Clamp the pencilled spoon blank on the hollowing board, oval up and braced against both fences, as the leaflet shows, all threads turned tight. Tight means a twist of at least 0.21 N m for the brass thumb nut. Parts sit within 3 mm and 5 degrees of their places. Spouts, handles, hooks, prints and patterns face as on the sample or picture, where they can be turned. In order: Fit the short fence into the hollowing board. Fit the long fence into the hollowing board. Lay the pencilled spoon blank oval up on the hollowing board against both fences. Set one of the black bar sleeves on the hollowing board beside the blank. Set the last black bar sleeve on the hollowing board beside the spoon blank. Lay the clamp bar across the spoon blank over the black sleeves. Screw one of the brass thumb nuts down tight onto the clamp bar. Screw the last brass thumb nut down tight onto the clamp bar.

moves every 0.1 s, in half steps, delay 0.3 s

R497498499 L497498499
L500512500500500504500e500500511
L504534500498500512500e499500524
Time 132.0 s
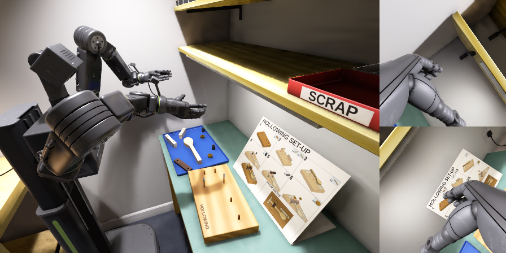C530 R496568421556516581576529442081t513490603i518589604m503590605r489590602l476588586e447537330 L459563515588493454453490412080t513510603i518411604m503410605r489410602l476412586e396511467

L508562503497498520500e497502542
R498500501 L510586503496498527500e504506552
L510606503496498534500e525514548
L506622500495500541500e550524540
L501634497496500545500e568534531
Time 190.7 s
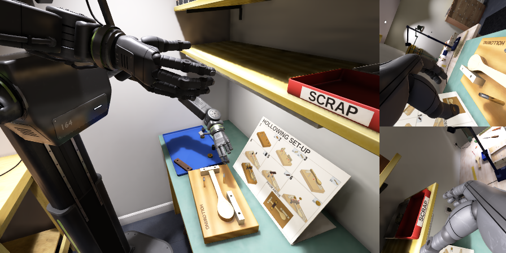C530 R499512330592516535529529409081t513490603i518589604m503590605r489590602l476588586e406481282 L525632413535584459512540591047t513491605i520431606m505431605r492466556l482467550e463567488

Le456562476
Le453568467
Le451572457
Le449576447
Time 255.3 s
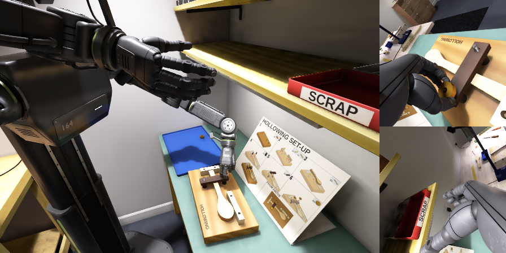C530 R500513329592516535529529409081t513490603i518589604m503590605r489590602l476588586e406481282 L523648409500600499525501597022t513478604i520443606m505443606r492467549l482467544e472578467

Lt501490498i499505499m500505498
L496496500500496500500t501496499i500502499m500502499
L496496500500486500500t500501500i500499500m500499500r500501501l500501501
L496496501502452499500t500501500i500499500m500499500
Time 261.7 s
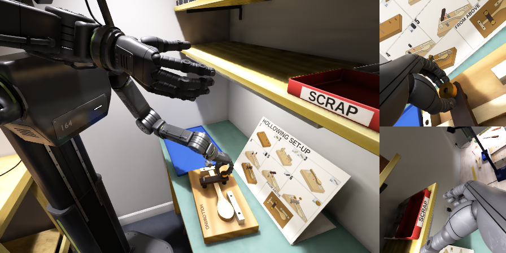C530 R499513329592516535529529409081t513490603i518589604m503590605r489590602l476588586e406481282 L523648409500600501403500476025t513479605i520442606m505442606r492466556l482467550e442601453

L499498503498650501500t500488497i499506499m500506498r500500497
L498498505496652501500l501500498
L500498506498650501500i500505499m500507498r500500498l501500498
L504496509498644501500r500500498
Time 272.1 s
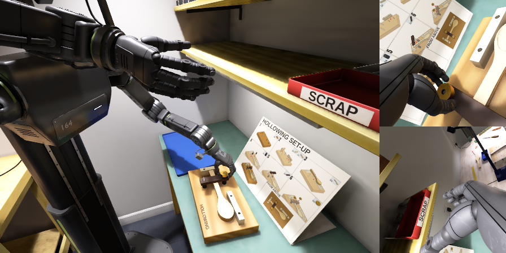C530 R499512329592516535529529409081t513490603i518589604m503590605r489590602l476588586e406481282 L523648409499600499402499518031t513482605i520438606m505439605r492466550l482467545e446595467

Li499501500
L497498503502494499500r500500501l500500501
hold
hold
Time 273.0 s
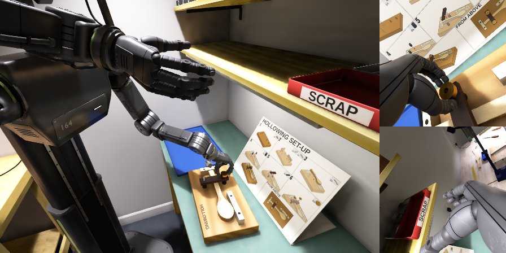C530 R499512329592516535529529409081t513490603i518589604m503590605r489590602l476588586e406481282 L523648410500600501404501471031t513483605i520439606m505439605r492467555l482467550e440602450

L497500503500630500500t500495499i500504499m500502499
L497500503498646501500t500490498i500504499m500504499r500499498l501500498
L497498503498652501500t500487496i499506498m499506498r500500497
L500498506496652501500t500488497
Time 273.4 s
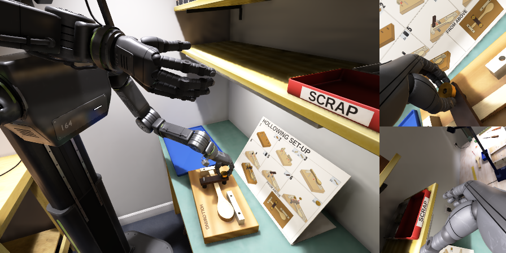C530 R499513329592516535529529409081t513490603i518589604m503590605r489590602l476588586e406481282 L523648409500600501400500504025t513480605i520443606m505442605r492467555l482467550e443598462

L502498510498650501500t501488497i499506499m500507498r500500498l501500498
L506496509498648501500i500505499r500500498
L505494507496650500500r500500498l501500498
L503494501494646500500t499489497r500500498l500500498
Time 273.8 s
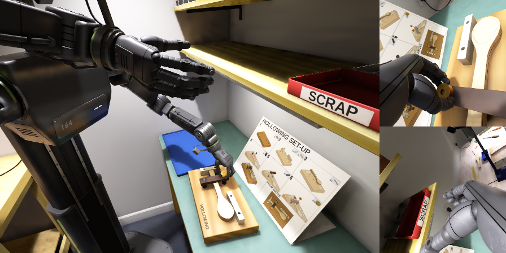C530 R499512330592516535529529409081t513490603i518589604m503590605r489590602l476588586e406481282 L522649409499600502435498576021t513478604i520445605m504442605r492466553l482467548e459582476

L502492499492608501500
L502494499492564501500t497489497r500500498l500500498
hold
L499494498
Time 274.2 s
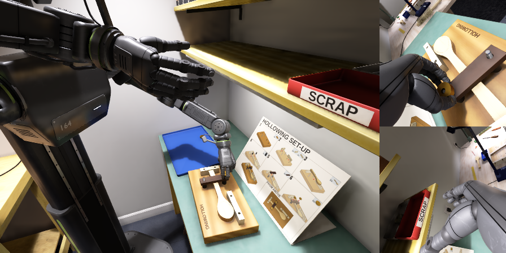C530 R499512329592516535529529409081t513490603i518589604m503590605r489590602l476588586e406481282 L522649410500600503499497600021t515477604i521444605m505442605r492467551l483467546e468579471

hold
hold
L501496497500494500500t498491498i499505499m500505498r500499499l500499500
L501496497499482498500t499497500i500501500m500502500
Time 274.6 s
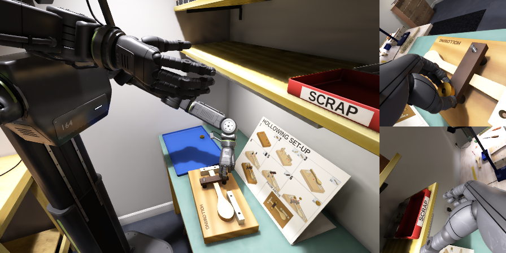C530 R499512330592516535529529409081t513490603i518589604m503590605r489590602l476588586e406481282 L523649410500600499526501596021t515477604i521444605m505442605r492467549l482467544e472578465

L499496498501444497500t500501500i500499500m500499500r500500501l500501500
L500498500502402499500i500498500m500498500r500501501l500501500
L498498501502372499500t500501500i500498500m500497500
L496496500497360499500t500502500i500498500m500497500e429522554
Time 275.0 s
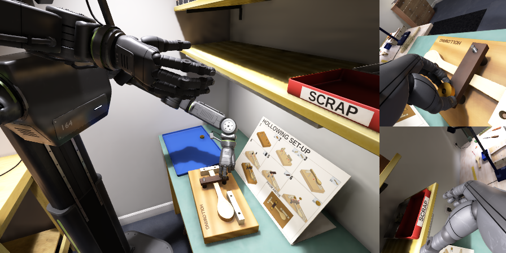C530 R499512330592516535529529409081t513490603i518589604m503590605r489590602l476588586e406481282 L523649409500600499521501598023t515479605i521444606m505442605r492466548l482467544e470579468

L494494496497356497500t500503500i500498500m500497500
L496494495494352496500m500498500e400580481
L501494497496348495500i499498500m500500499r500500501l500500501
L503494501498344494500t499501500m500501500r500500502
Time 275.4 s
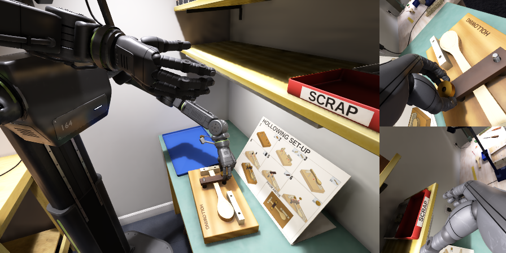C530 R499512329592516535529529409081t513490603i518589604m503590605r489590602l476588586e406481282 L523649410499600503457497590028t515480605i521441606m505439605r492467549l482468544e460581477

L503494507500342496500t498501500r500499504l500499503
L501496508502346495500l500500503
L498498507503382497500r500500502
L495498504504428499500r500500502
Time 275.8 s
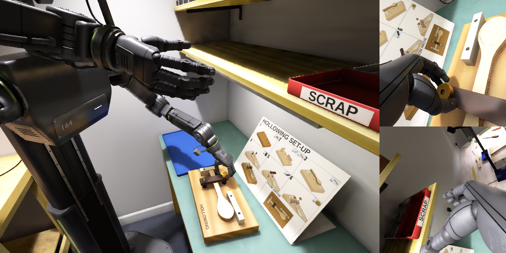C530 R499512330592516535529529409081t513490603i518589604m503590605r489590602l476588586e406481282 L522649408498600500409499542031t515482605i520439606m505438605r492467550l482468545e449592470

Lr499500502l500500502
hold
L496500501502496499500
Lr500500501
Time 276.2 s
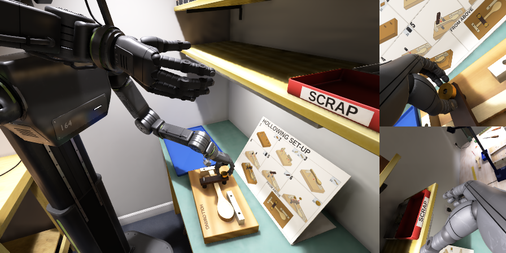C530 R499513329592516535529529409081t513490603i518589604m503590605r489590602l476588586e406481282 L523648409500600499403500474031t513483605i520439606m505439605r492467554l482468548e440602450

Ll501500501
Lt500497500i500504500m500503500
L498500501500506500500t500494500i500506500m500505500
L501500502500516500500i500507500m500505500
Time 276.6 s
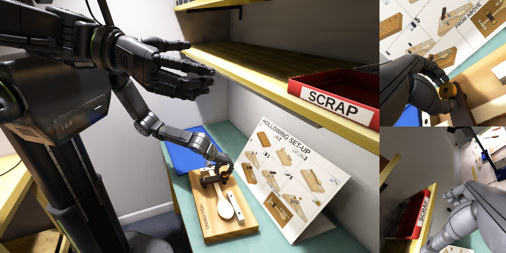C530 R499512330592516535529529409081t513490603i518589604m503590605r489590602l476588586e406481282 L523648409500600500404500471031t513483605i520439606m505439605r491466555l482468549e440602449

L499500503500552500500t499495500i500501500m500501500e515482561
L499500503500594500500t500498499i499503499m500501499
L499500503500628500500t500493498i499505498m500503498r500500499l500499499
L498500501498646501500t501489497i499508498m500507498r500500497l500500498
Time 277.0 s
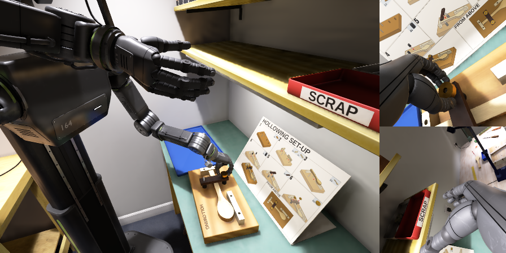C530 R499513329592516535529529409081t513490603i518589604m503590605r489590602l476588586e406481282 L523648409500600500404500473025t513479605i520442606m505442606r492466556l482468550e440602450

L499498503498652501500t500488496
L498498507498652501500t499488497l501500498
L502496510498650501500i500503499r500500498l501500498
L504496509498648501500r500500498
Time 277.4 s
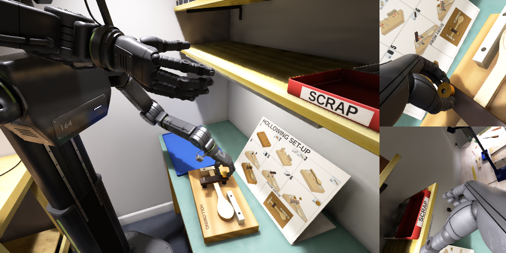C530 R499512329592516535529529409081t513490603i518589604m503590605r489590602l476588586e406481282 L523649408500600501409499541021t514478604i520445605m505443605r492466554l482467549e450591471

L505494507496648500500m500506498r500500498l500500498
L503494503494646500500
L502492499492612501500t498490497i499505499r500500498l500500498
L501494497492570501500
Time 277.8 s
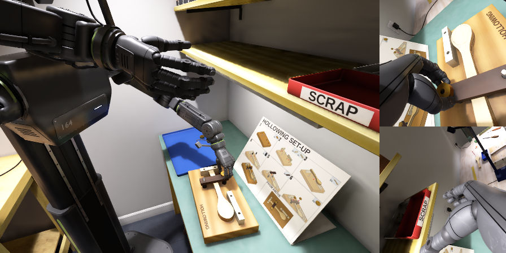C530 R499512329592516535529529409081t513490603i518589604m503590605r489590602l476588586e406481282 L522649409499600503468497595021t514477604i521445605m505442605r492466552l483467547e465579474

L501494497
Lt497490497r500499498l500499499
hold
hold
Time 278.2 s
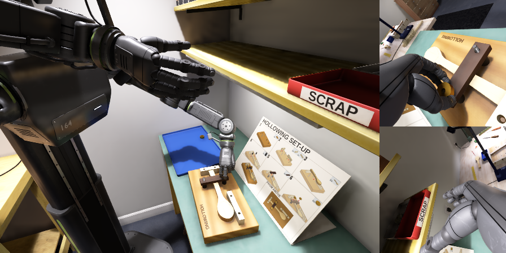C530 R499513329592516535529529409081t513490603i518589604m503590605r489590602l476588586e406481282 L523649410500600500522500598021t515477604i521444605m505442605r492467550l482467545e471578467

hold
L501494497500494500500t497492498i499504499m500505498r500499499l500499499
L501496497499482498500t499497499i500501499m500502499l500499500
L501496497501442497500t500501500i500499500m500499500r500501500l500500501
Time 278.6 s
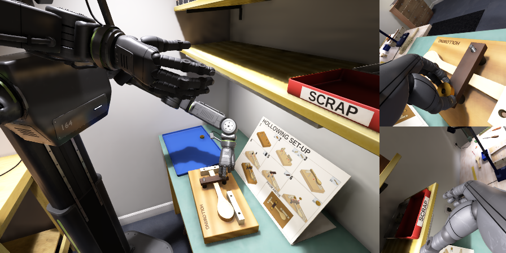C530 R499512330592516535529529409081t513490603i518589604m503590605r489590602l476588586e406481282 L522649410500600500527501596021t515477604i521444605m505442605r492466548l482466544e472578465

L500498500502402499500t500501500m500498500r500501501l500501501
L498498501502372499500t500501500i500498500m500498500
L495496498497360499500t500502500i500498500m500497500e429522554
L496494495495356498500i499498500m500498500e414552521
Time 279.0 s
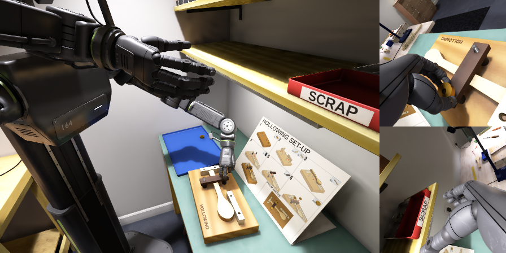C530 R499512329592516535529529409081t513490603i518589604m503590605r489590602l476588586e406481282 L523649410500600501511499599024t515479604i521443605m505442605r492466548l482466544e469578470

L498494494494352496500t500502500m500498500
L501494497496348495500i500498500m500499500r500500501
L503494503500342494500t499502500i500499500m500501500r500500503l501501502
L503494507502340495500t498502500m500501500r500501503
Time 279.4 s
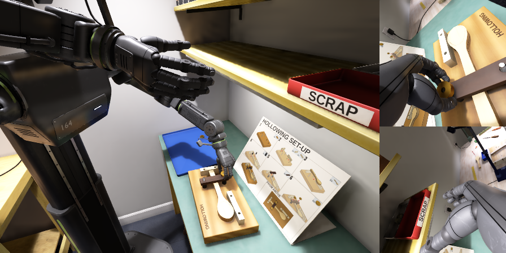C530 R499512330592516535529529409081t513490603i518589604m503590605r489590602l476588586e406481282 L522649409498600502441498581028t515480604i521440605m505438605r492466549l482466544e457584476

L501496508502344495500r500501503l500500504
L497498508503382497500r500499503l500500503
Lr500499503
Lt499500500r500499503
